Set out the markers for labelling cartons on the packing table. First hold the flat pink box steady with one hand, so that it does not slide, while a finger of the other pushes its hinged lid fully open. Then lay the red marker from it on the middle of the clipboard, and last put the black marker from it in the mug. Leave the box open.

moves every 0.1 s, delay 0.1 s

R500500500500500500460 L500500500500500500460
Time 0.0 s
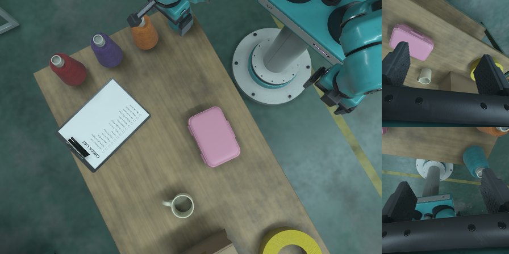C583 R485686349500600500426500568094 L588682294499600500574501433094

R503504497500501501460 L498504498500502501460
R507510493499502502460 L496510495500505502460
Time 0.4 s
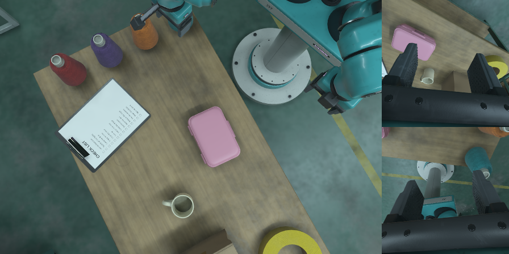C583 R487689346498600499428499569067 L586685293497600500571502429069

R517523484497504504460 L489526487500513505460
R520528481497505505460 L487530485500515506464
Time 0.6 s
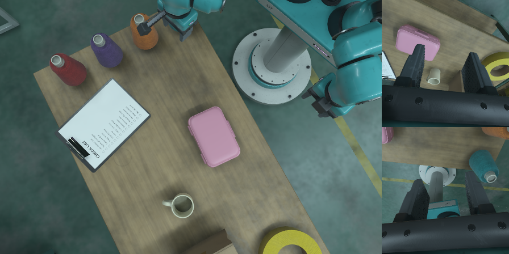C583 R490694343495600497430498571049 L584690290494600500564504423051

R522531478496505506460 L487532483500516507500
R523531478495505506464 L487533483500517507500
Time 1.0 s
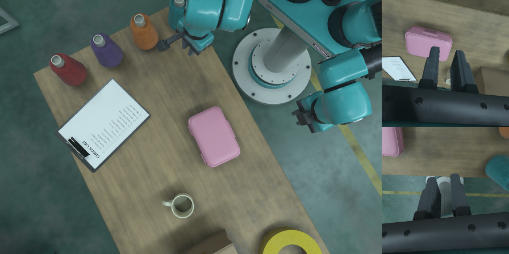C583 R501709333484598491436497577009 L577706282483599503539510408020

R523532478496506507500 L486533484500516507500
R524532477496505506500 L487533484500516507500
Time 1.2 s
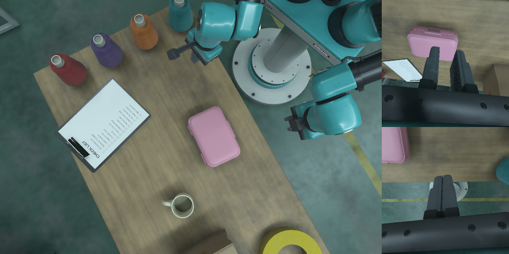C583 R505715329480597490439495579000 L575712279480598505529511405020

R523532478496505506500 L487531484499517507500
R523532478495505506500 L486532483499517507500
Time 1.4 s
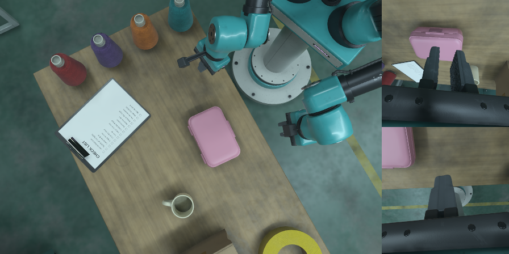C583 R510722324475596488443495582000 L572719275476597508517512402020

R523532478495506506500 L486533484500516507500
R523533477496506506500 L487533484500516507500
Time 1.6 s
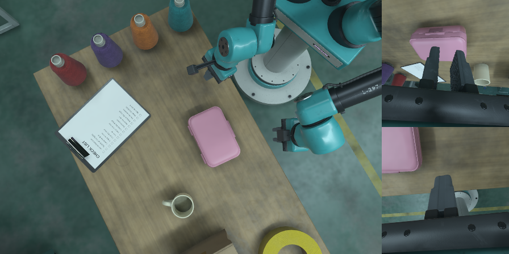C583 R515729319470594486446495584000 L569726272472595511503512401020

R522532478496505507500 L487533484500517507500
R522531478495505507500 L487532484500517506500
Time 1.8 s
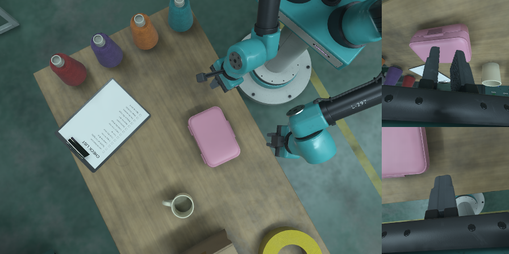C583 R520736314465592485451495587000 L566733268469594514490512401020

R523532477495505506500 L487533484500517507500
R523532478496506506500 L487533484500517507500
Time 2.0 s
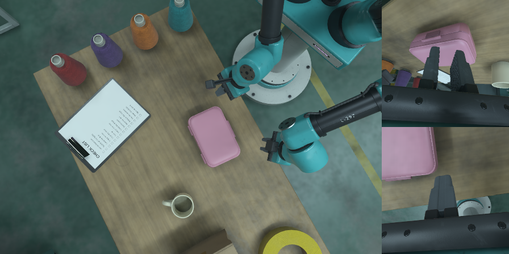C583 R526743309459590483454496589000 L563741264467592519477511403020

R523532478496506506500 L487533484500517507500
R523532478495505506500 L487533484500516507500
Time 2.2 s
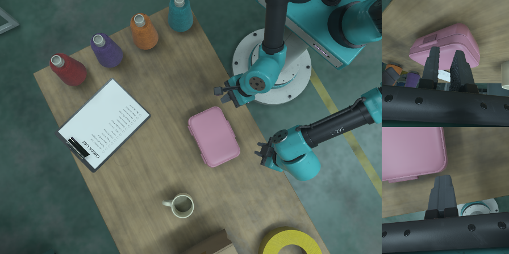C583 R531750304454587483459496591000 L560748261465591523464510407020

R522531479495505506500 L487532485499516507500
R522530478496505506500 L487532484499516507500
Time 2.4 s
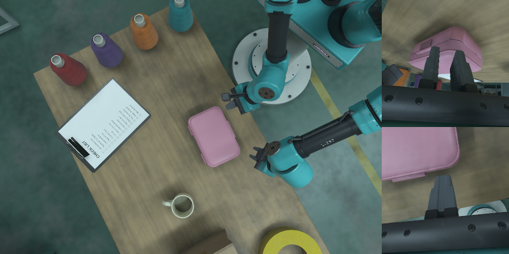C583 R536757299450584482462497593000 L557755257463589528452507413020

R519526482496504505500 L489528486500515506500
R516523485497504504500 L491525488500513505500
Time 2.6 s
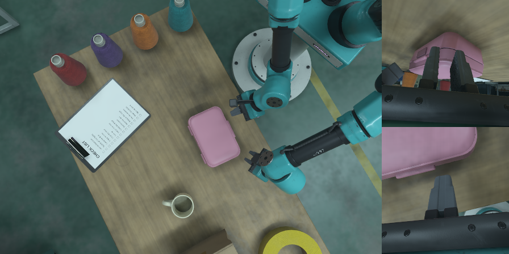C583 R541764295445582482466498594000 L554762254462587532441504419020

R512517488498503504500 L492519491500510504500
R511514490498502503500 L494516492500507503500
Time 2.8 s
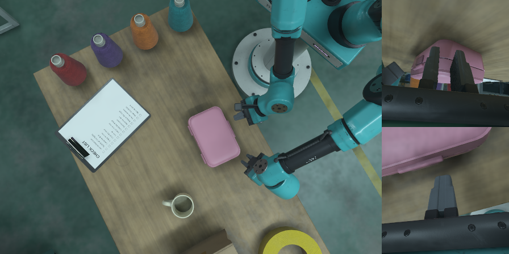C583 R544769291441579482469499595000 L552768251463585536433502426020

R507509494498502502500 L496511495500505502500
R503504497
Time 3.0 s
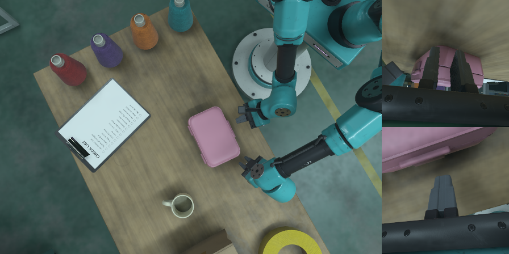C583 R546771290440578481470500596000 L551770250463585537430501428020

hold
hold
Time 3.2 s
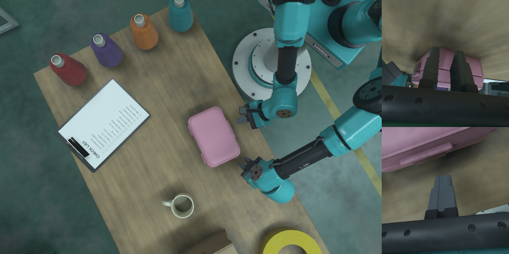C583 R546772289440578481471500596000 L551771249463585538429500429020

R499500500 L499500501
R497502499 L497503504
R494505498 L494506507
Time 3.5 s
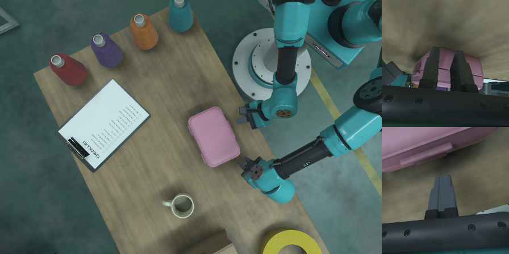C583 R546772289440578481471500596000 L551771250463585538429500429020

R491507497 L492506508
R489507496 L492504507
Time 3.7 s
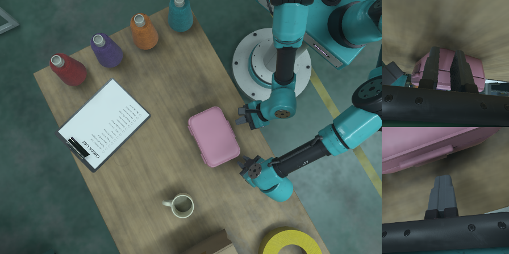C583 R545773289440578481471500596000 L550772251463585538429500429020

R490506496 L494502506
R493503497 L496501505
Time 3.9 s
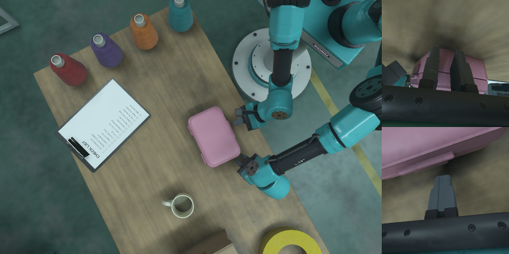C583 R542774288440578481471500596000 L548773253463585538429500429020

R495501497 L498500503
R495500498
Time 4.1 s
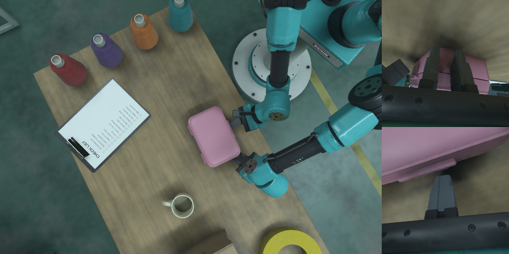C583 R541775287440578481471500596000 L547773254463585537430500429020

R496497499
R498493499 L499499500
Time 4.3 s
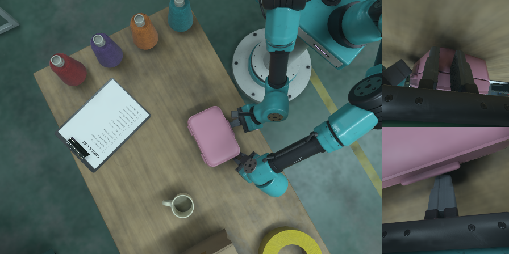C583 R540775287440578481471500596000 L547773254463585538430500429020

R500490499 L499498500
R499488500 L500498501
